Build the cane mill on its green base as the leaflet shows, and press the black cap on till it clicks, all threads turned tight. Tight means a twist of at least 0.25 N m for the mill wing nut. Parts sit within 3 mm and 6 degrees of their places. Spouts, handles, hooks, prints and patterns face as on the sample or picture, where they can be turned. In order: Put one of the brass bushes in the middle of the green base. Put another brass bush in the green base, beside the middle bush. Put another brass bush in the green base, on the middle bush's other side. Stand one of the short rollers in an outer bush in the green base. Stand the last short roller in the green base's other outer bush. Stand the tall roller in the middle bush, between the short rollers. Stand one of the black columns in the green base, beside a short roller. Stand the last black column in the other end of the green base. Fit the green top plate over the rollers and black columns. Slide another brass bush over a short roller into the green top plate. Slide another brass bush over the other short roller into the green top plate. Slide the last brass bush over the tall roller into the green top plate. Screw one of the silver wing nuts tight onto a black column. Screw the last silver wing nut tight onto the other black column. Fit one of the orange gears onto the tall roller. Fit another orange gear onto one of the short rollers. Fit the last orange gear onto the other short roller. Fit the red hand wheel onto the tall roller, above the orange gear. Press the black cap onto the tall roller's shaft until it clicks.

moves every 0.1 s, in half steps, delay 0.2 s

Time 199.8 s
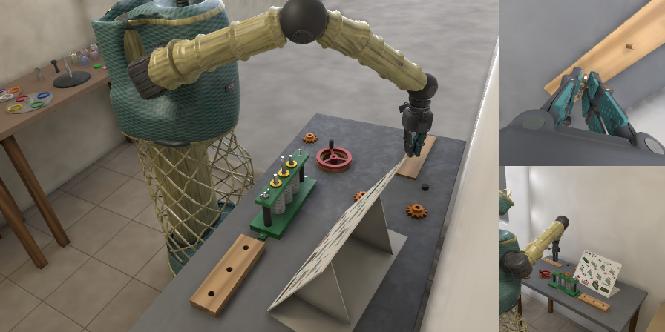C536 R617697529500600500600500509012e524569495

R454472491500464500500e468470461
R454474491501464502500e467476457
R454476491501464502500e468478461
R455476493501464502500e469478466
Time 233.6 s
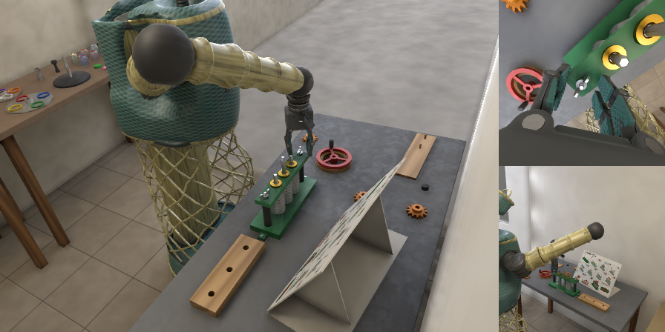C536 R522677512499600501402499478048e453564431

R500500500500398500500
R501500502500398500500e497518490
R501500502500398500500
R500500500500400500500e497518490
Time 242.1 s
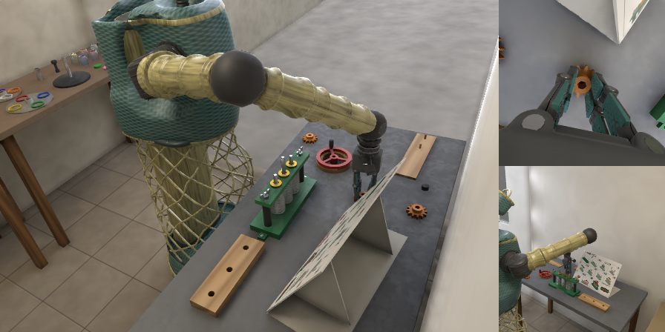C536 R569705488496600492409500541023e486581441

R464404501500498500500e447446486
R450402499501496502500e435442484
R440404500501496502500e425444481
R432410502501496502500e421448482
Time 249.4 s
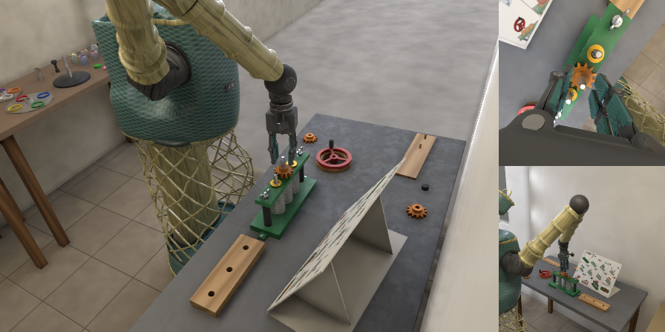C536 R508662488498600493404500527037e431518459

R583484538501504502500e569500518
R597498539502506499500e588508519
R602510533503506497500
R603518527503506497500
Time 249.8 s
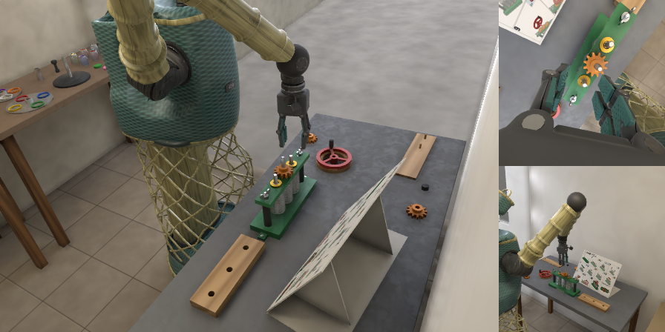C536 R525655495497600493405499531050e443517464

R603524519503506497500
R604528510503506497500
R604532500502506496500e585542505
R602536491502508496500e579548502
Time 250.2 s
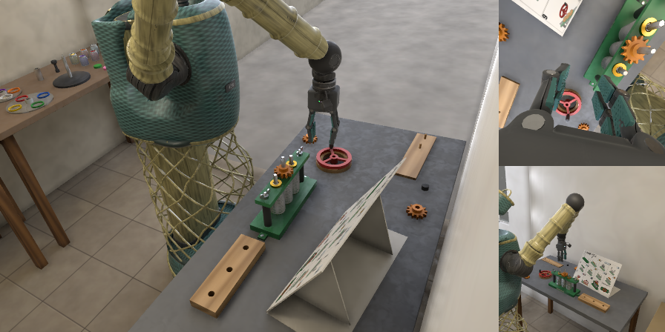C536 R544659499497600495406499534050e464523467

R600538483503508497500e574552499
R596540475503506497500e569556495
R593542465500506497500e562558493
R589544458500506497500
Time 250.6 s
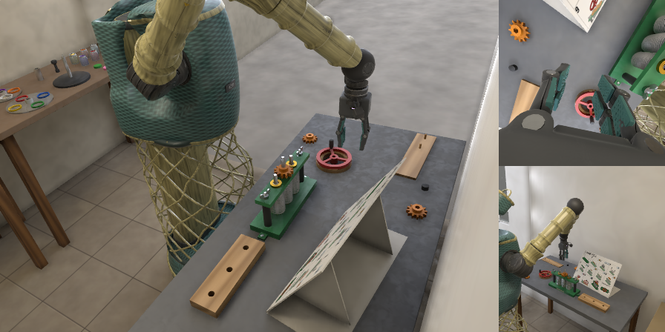C536 R566666497498600497408499539050e480534467

R584546451502506496500
R581548447502506496500
R575548441500506497500
R572550436500506497500e543574483
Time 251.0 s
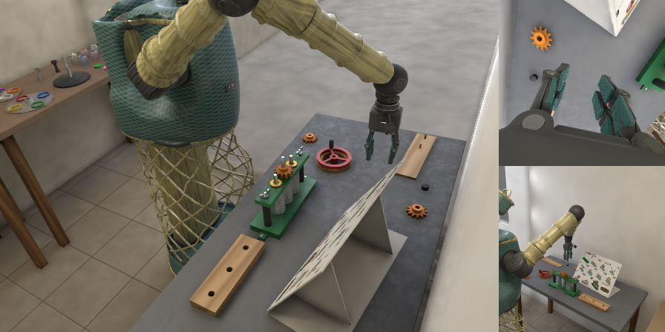C536 R585676488499600499410499543050e492548465

R566556435500506497500
R557558437
R542554453500502497500
R526544468
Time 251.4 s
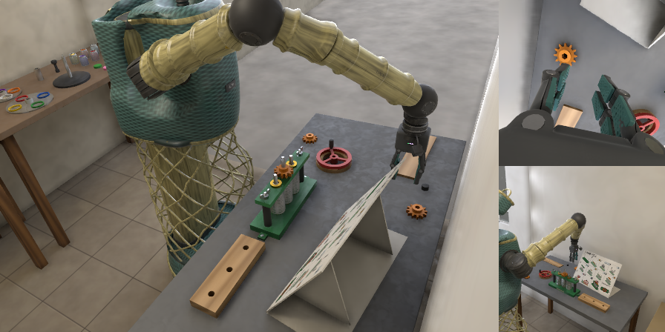C536 R600687475499600500412499547050e501564463

R510526484499502498500
hold
hold
hold
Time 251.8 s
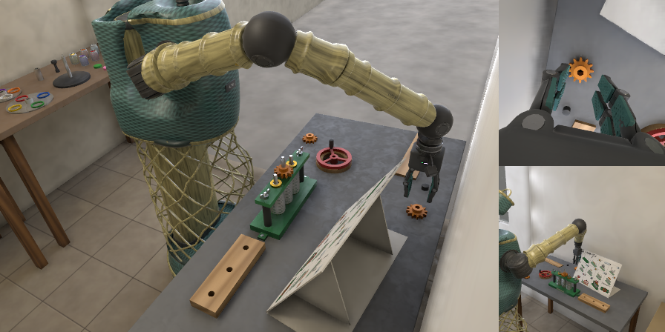C536 R604694469499600501412499548050e504571462

hold
hold
R499500498
hold
hold
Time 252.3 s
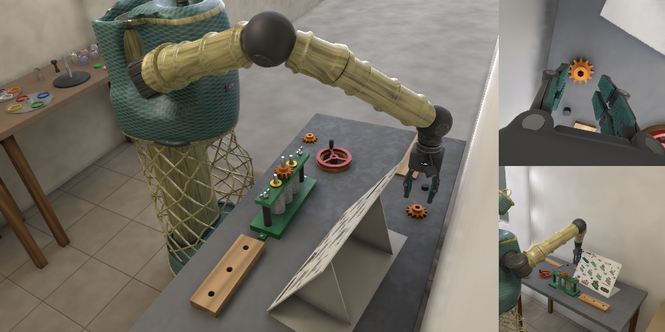C536 R604694469500600500412500548050e504570462

R500500500
hold
R500500500
R502508499500508500500
R502522499500522500500
R502534499500532500500
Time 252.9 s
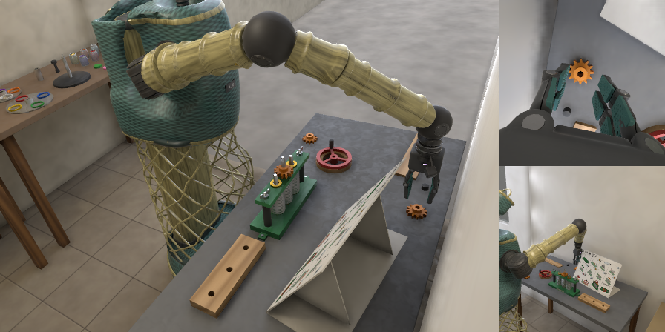C536 R604695469500600500413500549050e504571462

R503538500500536500500
R503538500499528498500e514518507
R500540500
R500530500
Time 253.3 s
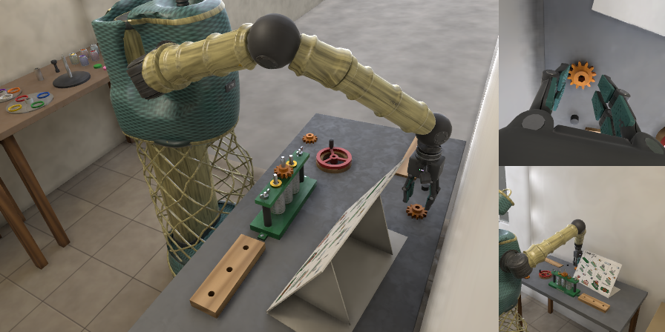C536 R605702469500600500426500567050e508574464

R500514500500500500500
hold
hold
R500500500500500500460
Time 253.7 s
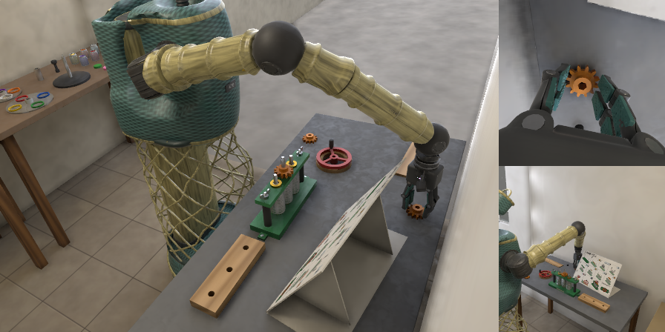C536 R605707468500600500428500570050e509576464

R500500500500500500460
R501500502500500500460
R500498500500500500476
hold
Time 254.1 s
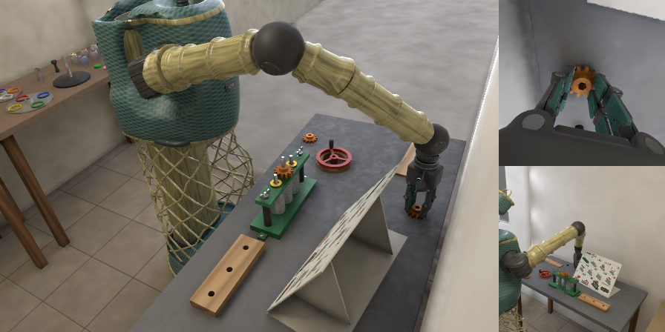C536 R605707468500600500428500570024e509577464

hold
hold
hold
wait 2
R500498503
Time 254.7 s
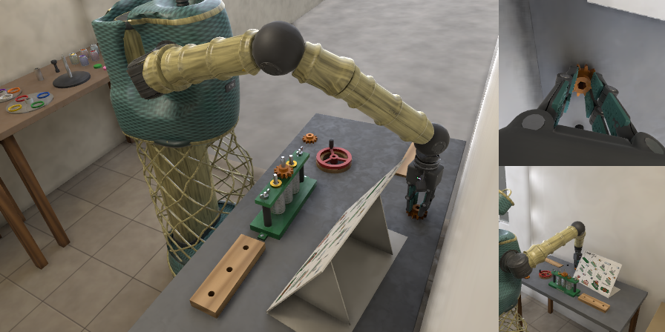C536 R605707468500600500428500570023e509577464

R500496503
hold
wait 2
R494478508
R485456520500498500500
